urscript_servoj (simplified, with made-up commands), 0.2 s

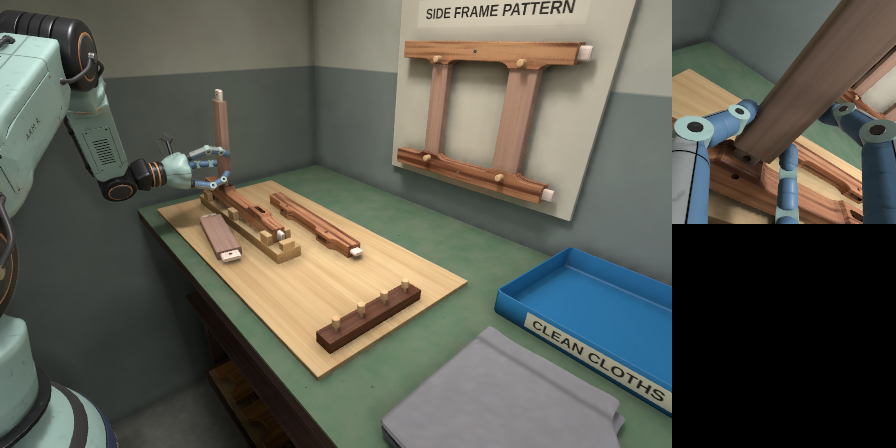R joints -56 53 90 -116 79 -128, 512 434 160, 99 -12 -6, -11 -99 10, 50, tips 0 -34 150, 30 24 149, -21 17 147. Torso joints 222. Base. Camera 24 -461 467, 64 62 -45, 69 -72 -1
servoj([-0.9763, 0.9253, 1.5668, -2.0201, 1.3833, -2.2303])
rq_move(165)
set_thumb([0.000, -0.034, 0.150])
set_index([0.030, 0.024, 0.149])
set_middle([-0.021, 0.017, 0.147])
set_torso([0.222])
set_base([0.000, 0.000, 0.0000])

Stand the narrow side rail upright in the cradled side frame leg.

servoj([-0.9726, 0.9427, 1.5566, -2.0235, 1.3836, -2.2281])
rq_move(192)
set_thumb([0.000, -0.019, 0.146])
set_index([0.022, 0.012, 0.147])
set_middle([-0.022, 0.011, 0.147])
set_base([0.000, 0.000, -0.0001])
